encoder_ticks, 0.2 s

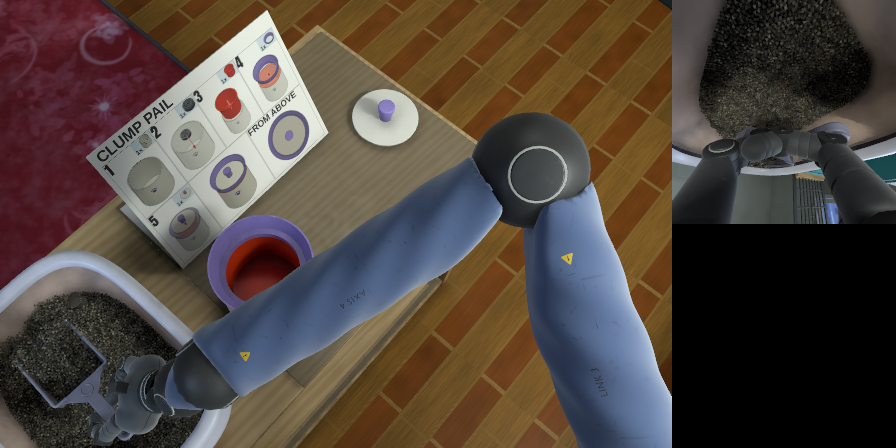R joints 121 18 -119 113 -36 -9 51, 786 152 137, 44 44 -78, -69 72 2, 0, tips 0 -4 166, 15 -24 121, -15 32 178. Torso joints 531. Base. Camera 444 -28 1173, 30 -26 -92, -65 -76 0
3427,2258,693,3331,1634,1948,2626,0,0,-4,166,15,-24,121,-15,32,178,531,0,0,2048

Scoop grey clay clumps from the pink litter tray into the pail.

3442,2266,697,3342,1625,1988,2640,0,0,3,162,15,-23,122,-15,14,173,531,0,0,2048
